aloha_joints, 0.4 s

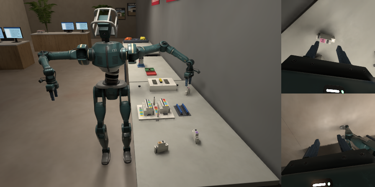R joints 109 91 -120 120 -96 81 -61, 330 -413 146, -1 -1 -100, -100 0 1, 58. L joints 70 117 -105 69 -67 63 -10, 75 747 115, 1 0 -100, 71 -71 0, 58. Torso joints 488. Base. Camera 1630 165 752, -90 7 -42, 8 100 0
[1.217, 2.043, -1.835, 1.202, -1.172, 1.098, -0.175, 0.53, 1.899, 1.586, -2.101, 2.088, -1.676, 1.408, -1.062, 0.53, 0.488, 0.000, 0.000, 0.000]

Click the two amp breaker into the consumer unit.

[1.241, 2.010, -1.900, 1.147, -1.145, 1.066, -0.204, 0.53, 1.899, 1.586, -2.101, 2.088, -1.677, 1.408, -1.062, 0.53, 0.488, 0.000, 0.000, 0.000]
